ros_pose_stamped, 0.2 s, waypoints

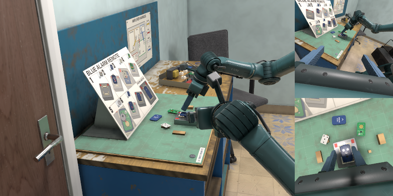R 510 -349 85, 44 -11 -89, -24 -97 0, 44. L 446 111 249, 12 -93 -34, -99 -13 1, 110. Base. Camera 516 854 578, 12 -93 -35, -99 -10 -6
right_pose: {position: {x: 0.5100, y: -0.3492, z: 0.0848}, orientation: {x: 0.964, y: -0.119, z: 0.234, w: 0.031}}
right_gripper: {position: 0.0442}
left_pose: {position: {x: 0.4461, y: 0.1110, z: 0.2493}, orientation: {x: 0.619, y: -0.537, z: 0.427, w: 0.382}}
left_gripper: {position: 0.1100}
base: {forward: 0.0000, left: 0.0000, turn_left: 0.000}

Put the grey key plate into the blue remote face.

right_pose: {position: {x: 0.5264, y: -0.3388, z: 0.0887}, orientation: {x: 0.954, y: -0.177, z: 0.237, w: 0.047}}
left_pose: {position: {x: 0.4464, y: 0.1112, z: 0.2491}, orientation: {x: 0.619, y: -0.537, z: 0.427, w: 0.382}}
base: {forward: -0.0001, left: 0.0001, turn_left: 0.000}
